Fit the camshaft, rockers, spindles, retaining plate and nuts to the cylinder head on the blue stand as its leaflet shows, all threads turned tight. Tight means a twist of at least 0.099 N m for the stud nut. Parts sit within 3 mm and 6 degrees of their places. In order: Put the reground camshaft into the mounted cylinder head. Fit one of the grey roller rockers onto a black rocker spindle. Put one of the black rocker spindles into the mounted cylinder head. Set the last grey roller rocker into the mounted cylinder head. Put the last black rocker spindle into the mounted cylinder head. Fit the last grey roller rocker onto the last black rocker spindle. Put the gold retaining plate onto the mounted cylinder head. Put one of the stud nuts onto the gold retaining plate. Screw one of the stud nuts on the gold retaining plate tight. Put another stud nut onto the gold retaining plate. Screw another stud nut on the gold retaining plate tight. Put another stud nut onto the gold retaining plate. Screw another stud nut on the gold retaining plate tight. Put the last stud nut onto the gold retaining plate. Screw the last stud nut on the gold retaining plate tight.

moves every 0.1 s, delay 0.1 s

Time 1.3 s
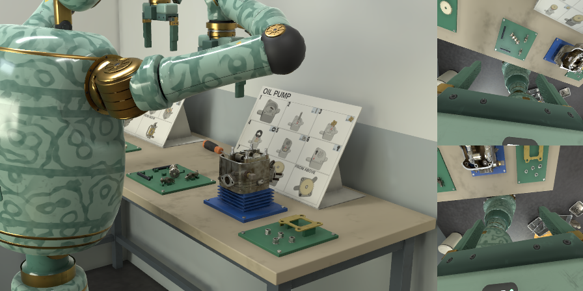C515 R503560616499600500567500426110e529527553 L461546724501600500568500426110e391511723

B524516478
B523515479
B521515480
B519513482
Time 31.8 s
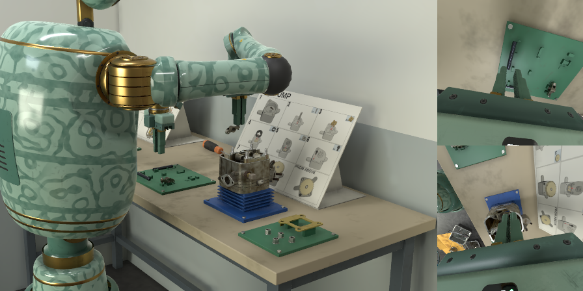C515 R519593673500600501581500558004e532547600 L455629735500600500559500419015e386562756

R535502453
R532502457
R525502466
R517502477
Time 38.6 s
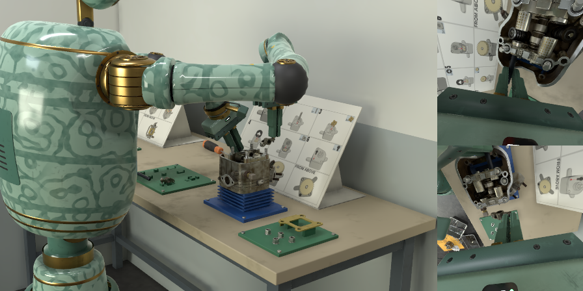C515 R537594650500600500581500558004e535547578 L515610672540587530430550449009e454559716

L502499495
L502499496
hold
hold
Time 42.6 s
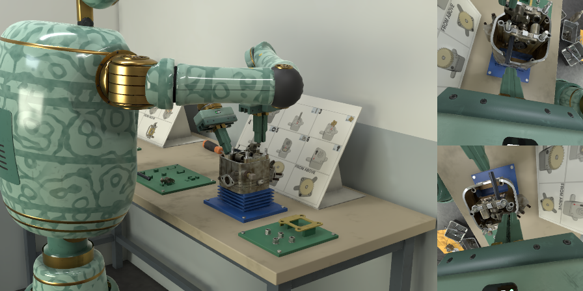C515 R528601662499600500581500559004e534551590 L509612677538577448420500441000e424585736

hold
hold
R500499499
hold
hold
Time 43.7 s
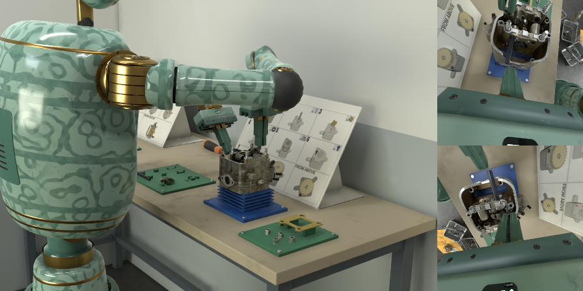C515 R529604661499600500580500559004e534553590 L509612677538577448420500441000e424585736

R499507500
R499507500
hold
hold
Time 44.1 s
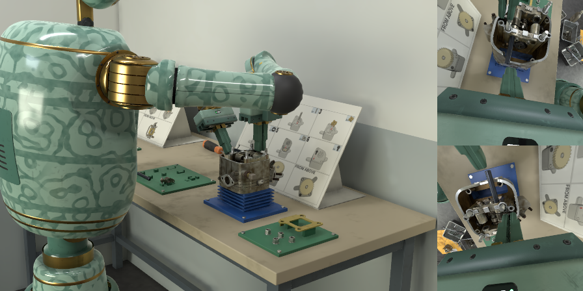C515 R528607661500600500580500559004e534554590 L509612677538577448420500441000e424585736

hold
L500500499
L502500497
L503499495
L503499495
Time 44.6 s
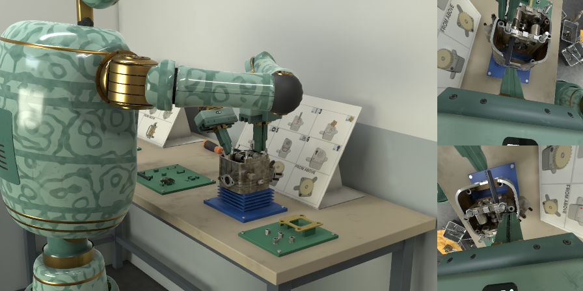C515 R528607661500600500580500559004e534554590 L510612676538577448420500440000e425585735

L503499495
L503500495
R500500499 L503500495
L503499495
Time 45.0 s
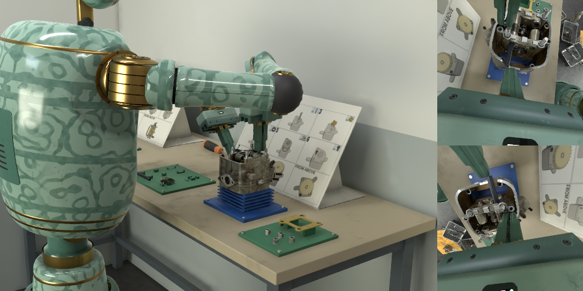C515 R529607661500600500580500559004e534554590 L511612674538577448420500441000e427585734

L503499495
L503499495
L503499495
L503499495
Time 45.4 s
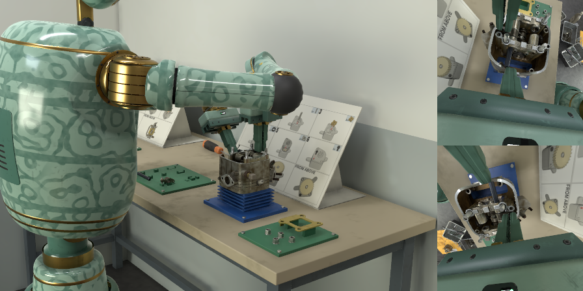C515 R529607661500600500580500559004e534554590 L513612671538577448420500441000e429585733

L503499495
L503499495
L502499496
L502499496
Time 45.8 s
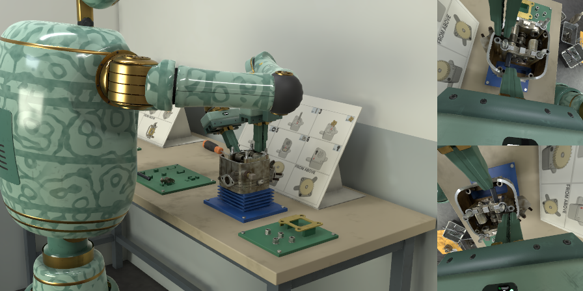C515 R529607661500600500580500559004e534554590 L514612669538577448420500441000e430585731

L503499495
L503499495
L503499495
L503499495
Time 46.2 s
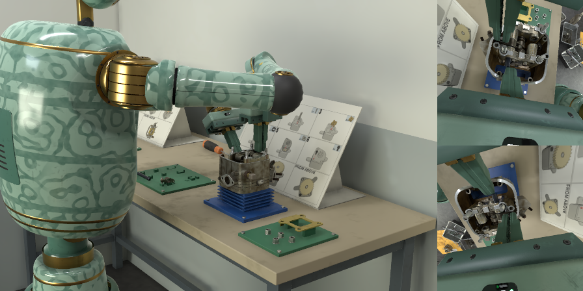C515 R529607661500600500580500559004e534554590 L515611667538577448420500441000e432585730

L503499495
L503499495
L503499495
L502499495
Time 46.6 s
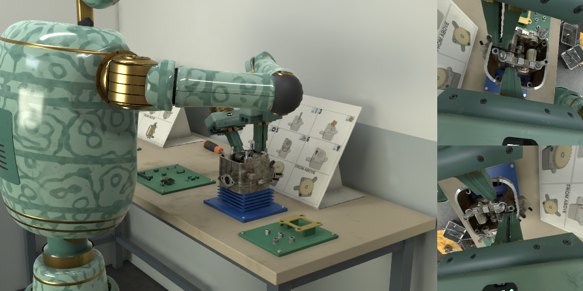C515 R529607661500600500580500559004e534554590 L517611666538577449420500440000e434585729

L502499495
hold
hold
R500500499500500500510
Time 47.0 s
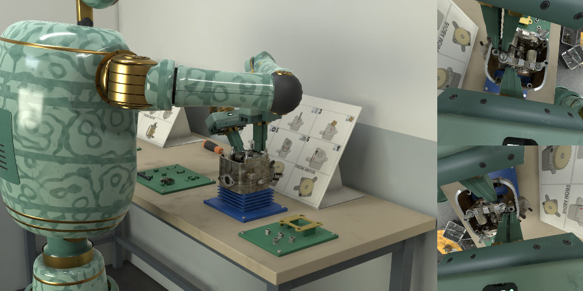C515 R528607662500600500580500559004e534554590 L517611666538577449420500440000e434584728

R500500499500500500508
hold
R500499499
hold
hold
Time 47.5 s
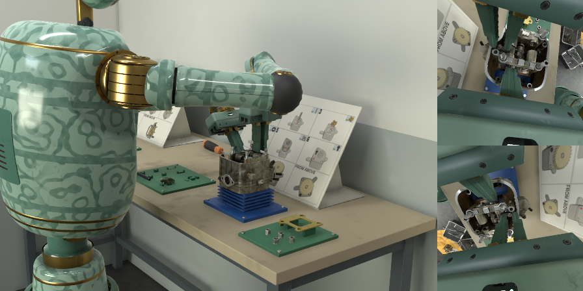C515 R528607662500600500580500559012e534554590 L517611666538577449420500440000e434584728

hold
hold
hold
R501500498
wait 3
R500488498 L495496504e495503504
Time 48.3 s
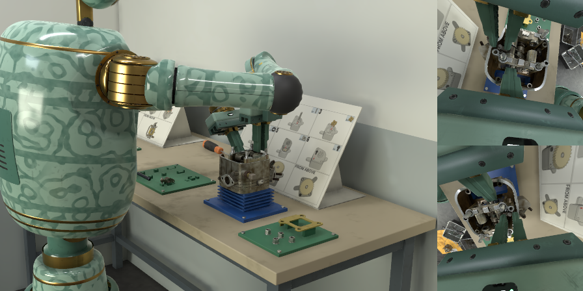C515 R529607661500600500580500559012e534554590 L517611666538577449420500440000e434584728

R499476499 L488490514e488500512
R491472504 L480481525
R481476510500500500519 L474475531501500501515
R468486518 L465483534504501503500
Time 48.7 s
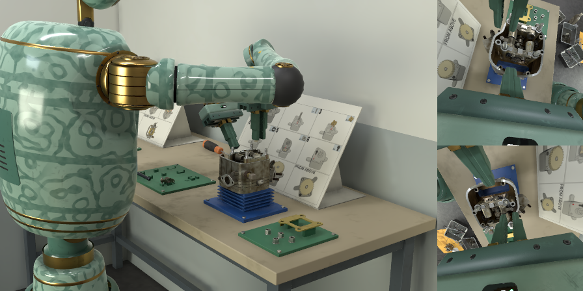C515 R525597663500600500580500559013e534549592 L509604675538577449420500440009e427581736

R456495523 L457496536507501506500
R448501527500501500500 L450508536510500508500
R447503528 L447515535512500509500
R447509527 L445518535512501510500
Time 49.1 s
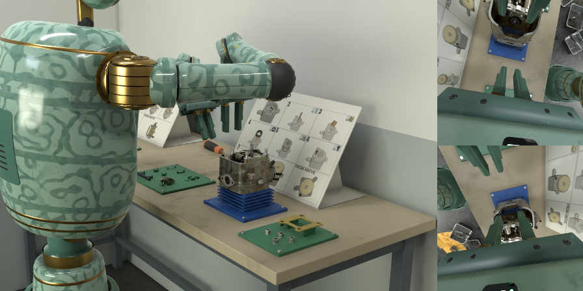C515 R504596675500600500581500559031e530550608 L489606691530587461420501440015e411575748

R449515526 L445517536512501510500
R452522524 L446517536512500510500
R453529523 L445517536513500510500e459490509
R455534522 L445517535513500510500
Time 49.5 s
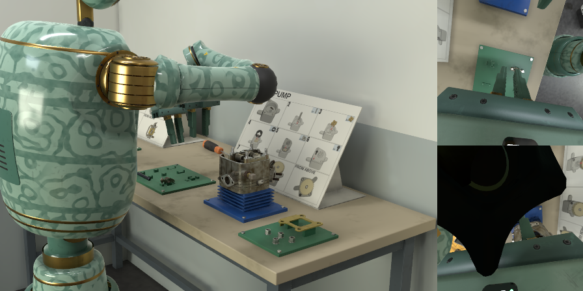C515 R480608687500600499581500559031e520557626 L462615708516597480420501441015e392570754

R457537520501501500500 L446517535512500510500
R460537519 L448516534511501510500
R463534518 L452514531511501509500
R472526513 L463511523509500507500
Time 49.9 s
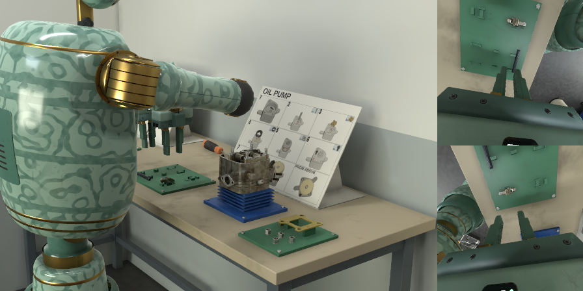C515 R465622695500600499582500558031e507568637 L443621721505600494419501441015e375565755

R481518509 L474507516506500505500
R491510504 L487503508503500504500
L495501503
hold
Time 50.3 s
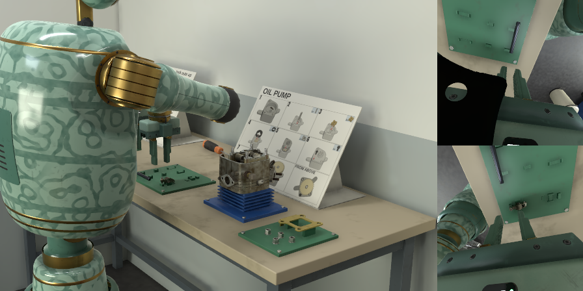C515 R459627697500600500582500558031e502571640 L437623726500600500419500441015e370564754

R501499500
hold
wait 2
R500500501
hold
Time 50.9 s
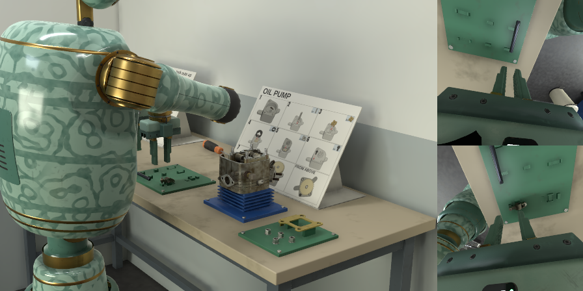C515 R460627697500600500582500558031e502571640 L436623726500600500419500441015e370564754

hold
R500499499
hold
R500504499
R500512499500500501500
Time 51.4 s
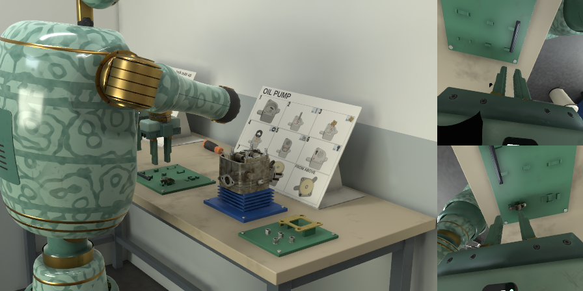C515 R460627697500600500581500558031e502571640 L436623726500600500419500441015e370564754

R500517500
R500517500
R500514499
R500511499
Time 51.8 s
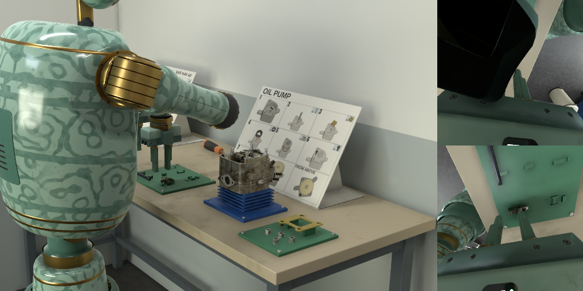C515 R460634697499600500581501558031e501576639 L436623726500600500419500441015e370564754

R500509499
R499508500
R499506500
hold
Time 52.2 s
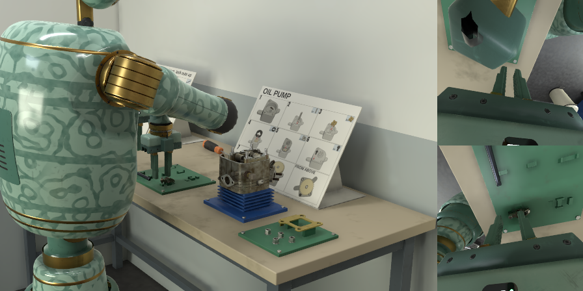C515 R460638697499600500581501558031e500578638 L436623726500600500419500441015e370564754

hold
R501501500
R500502500
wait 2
R500500499
R500498499
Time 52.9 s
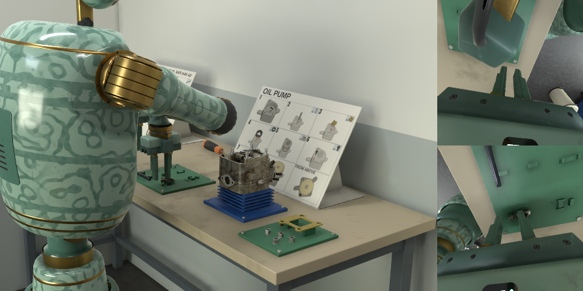C515 R460639697500600500581500558031e500578638 L436623726500600500419500441015e370564754

hold
hold
R500499500500500500481
hold
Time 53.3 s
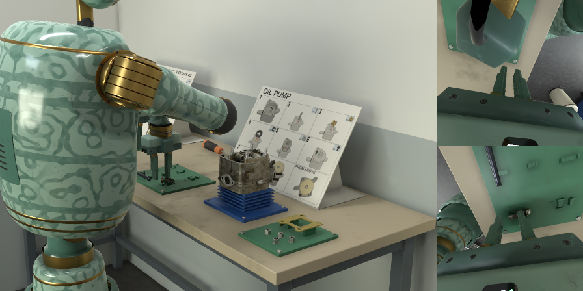C515 R460638697499600500581500558020e501578638 L436623726500600500419500441015e370564754

hold
hold
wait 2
R500500500500500500497
hold
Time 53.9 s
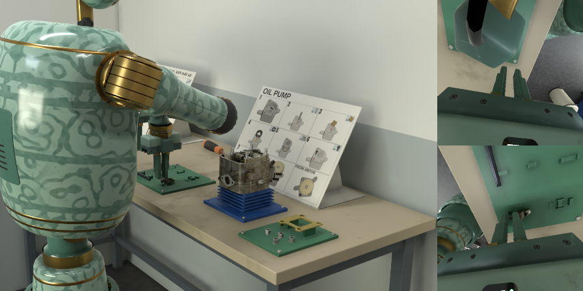C515 R460638697499600500581500558007e501578638 L436623726500600500419500441015e370564754

R499500499500500500497
hold
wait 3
R500499500500500500508
hold
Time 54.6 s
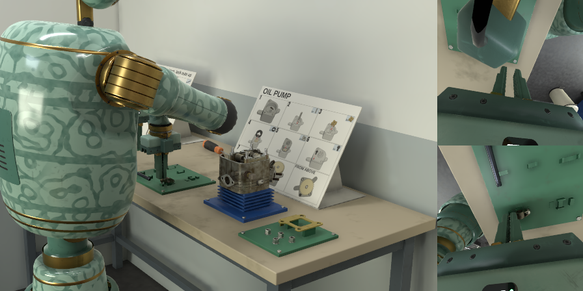C515 R459638697499600500581500558004e500578638 L436623726500600500419500441015e370564754

hold
hold
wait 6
R499500499500500500504
hold
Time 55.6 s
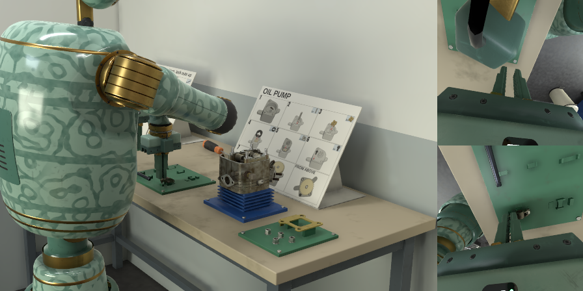C515 R459638697499600500581500558004e500578638 L436623726500600500419500441015e370564754

hold
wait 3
R501490500
R501481499
R504475495
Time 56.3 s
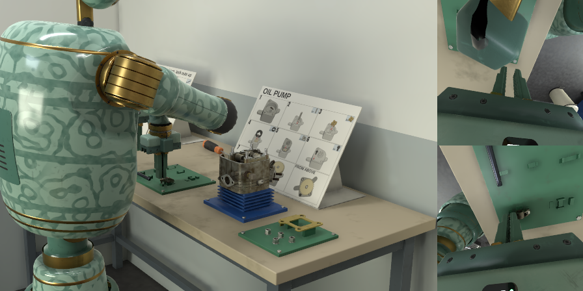C515 R460635697500600500581500558004e502576639 L436623726500600500419500441015e370564754

R508470491 L501500498
R514461487 L507505491
R519453483 L512511484
R524451480e525473484 L513512482
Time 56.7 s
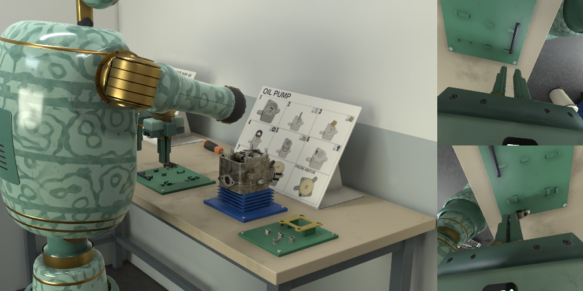C515 R464620693499600501581500558004e510566635 L439625723500600500419500441015e374567754

R528453477 L511510483
R534460473 L507506490501500499500
R540467470
R544473466499500499500
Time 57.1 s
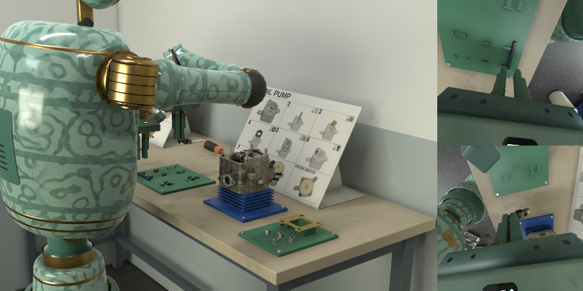C515 R478601682499600501581500558004e522555623 L443629717500600500419500441015e380570754

R545477463
R544485460
R543492457
R542498454
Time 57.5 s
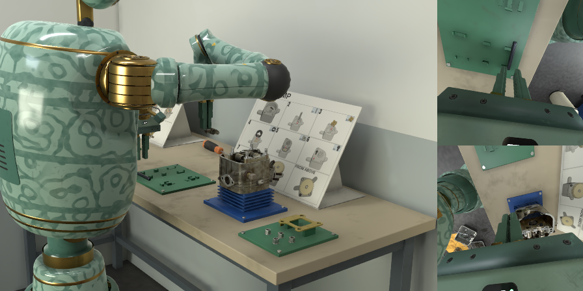C515 R497593666500600501581500558004e532550600 L443629717501600500419501441015e380570754

R541502452
R538503454
R534502457
R526502467
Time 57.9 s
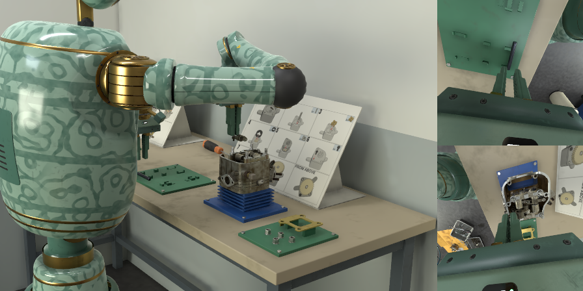C515 R514594646499600501581500558004e534549575 L443629717501600500419501441015e380570754

R518502478
R509501489
R503500496
hold
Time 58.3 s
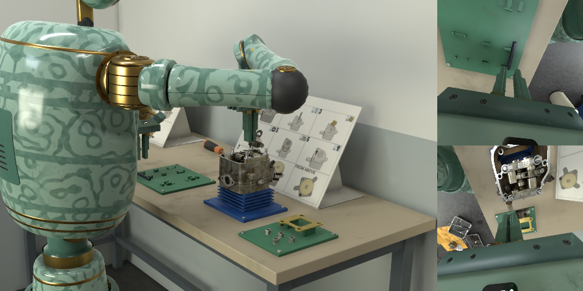C515 R520594637500600500581500558004e534549567 L443629717501600500419501441015e380570754

hold
L499511500
L499523500500500501500
L499525501
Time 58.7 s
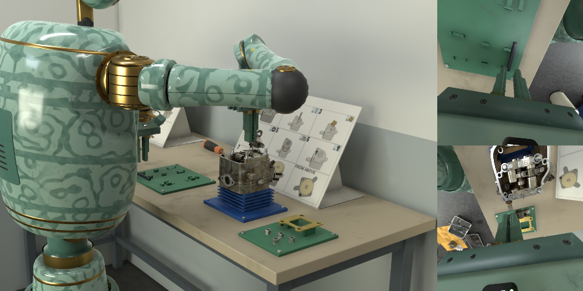C515 R520594637500600500581500558004e534549567 L442634717500600500419500441015e380573753

L499521501
L499517500
L500513500
L500507499
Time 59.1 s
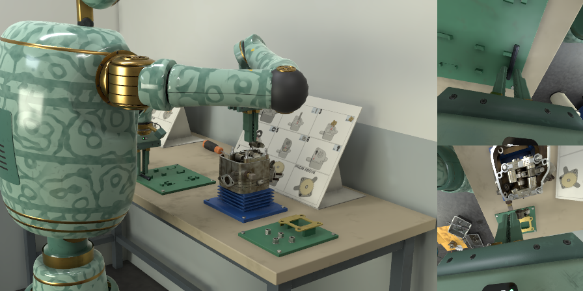C515 R520594637500600500581500558004e534549567 L442642718500600500419500441015e379576752

hold
hold
L499500500500500500485
hold
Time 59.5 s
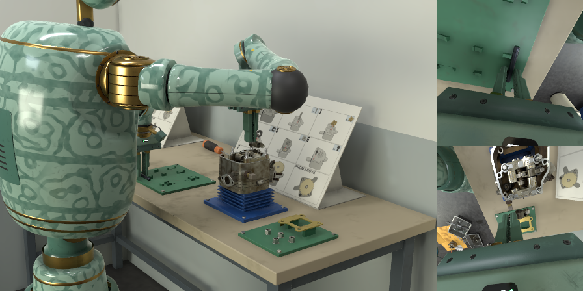C515 R520594637500600500581500558004e534549567 L442643718500600500419500441009e379577752

hold
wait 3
L500489499
L501478498
L507473493
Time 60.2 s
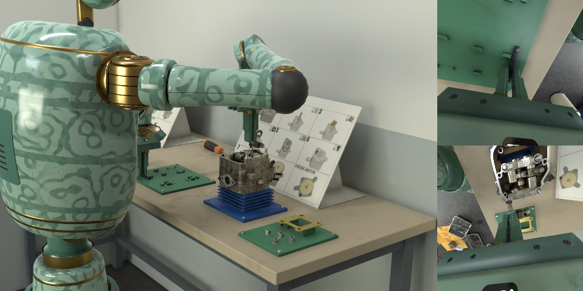C515 R520594637500600500581500558004e534549567 L442640718500600500419500441009e380575752

L514471486
L523467478
L529464471
L531462468500500499500
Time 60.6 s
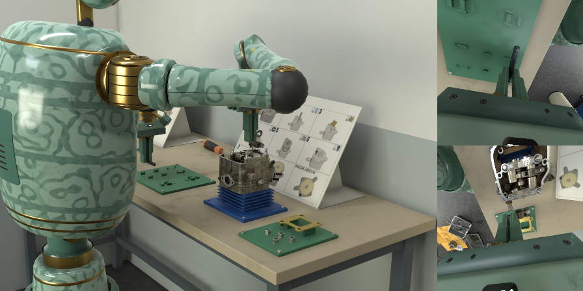C515 R520594637500600500581500558004e534549567 L450626710500600500419500441009e395570754

L531461468
L531462468
L531464467
L533468465e550476480
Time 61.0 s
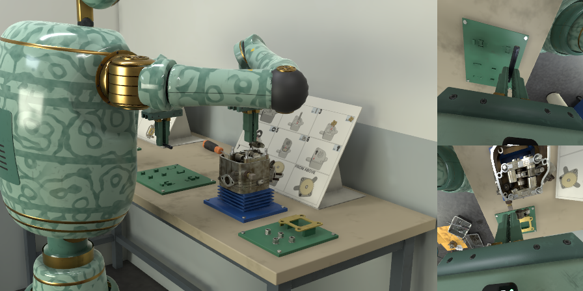C515 R520594637500600500581500558004e534549567 L463609696500600501419500441009e419559749

L535473463e548481475
L537480462e545484470
L538485461e542488466
L536489462e537492465
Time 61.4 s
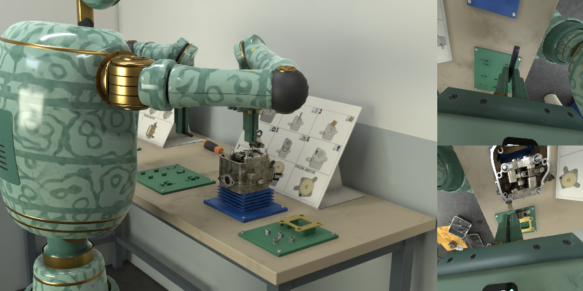C515 R521594637500600500581500558004e534549567 L479599679499600501419499441009e440551736

L533492465e531495466
L525495473e522498473
L517496482
L509498491
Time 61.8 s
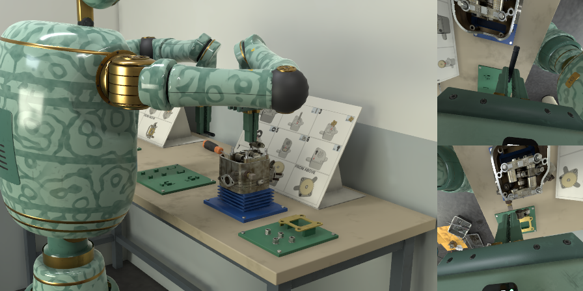C515 R521594637500600500581500558004e534549567 L492596665499600501419499441009e451549723

hold
L500500500500500499500
hold
L500500501500500500500
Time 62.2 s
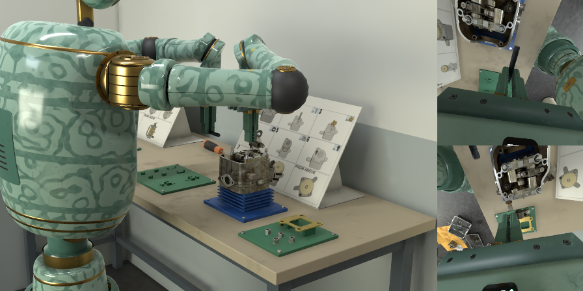C515 R520594637500600500581500558004e534549567 L493595664500600500419500441009e451549723

L501503502498500503500
L503506503495500506500
L506509505492500510500
L509511507490500513500
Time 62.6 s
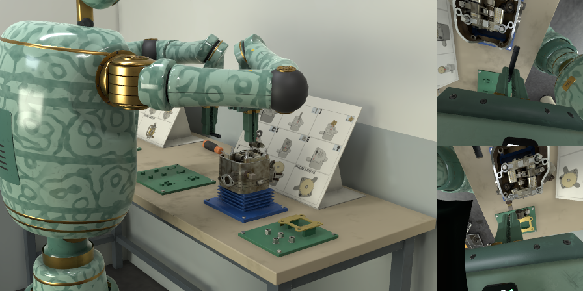C515 R520594637500600500581500558004e534549567 L495597665493600495420492441009e451552722

L510512508489500514500
L510512508489500515500
L510511507490500514500
L509510506491500512500
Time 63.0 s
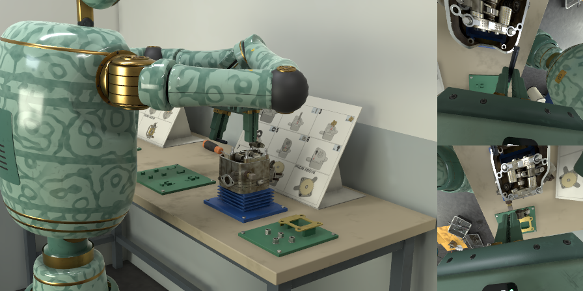C515 R520594637500600500581500558004e534549567 L499603669471593479425464445009e454556717

L507509505493500508500
L505509502496500505500
L502511499
L501511498500500500500
